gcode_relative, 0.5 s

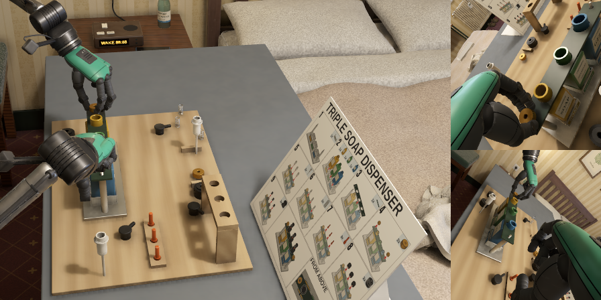R 476 -238 203, 13 26 -96, 17 94 28, 21, tips 16 21 106, 17 72 107, 6 43 75, -10 40 66, -22 39 59. L 498 137 132, 1 -2 -100, -83 55 -2, 16, tips 15 -30 124, 23 -59 125, 6 -63 125, -10 -43 56, -22 -42 51. Base. Camera 483 -1174 902, 20 80 -56, 98 -22 4

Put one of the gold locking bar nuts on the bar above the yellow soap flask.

T1 G91 G1 X0.0 Y0.0 Z0.0 A0.0 B0.0 C0.0 S21.6
T2 G91 G1 X-1.6 Y1.4 Z0.0 A0.2 B-0.6 C-22.3 S0.9
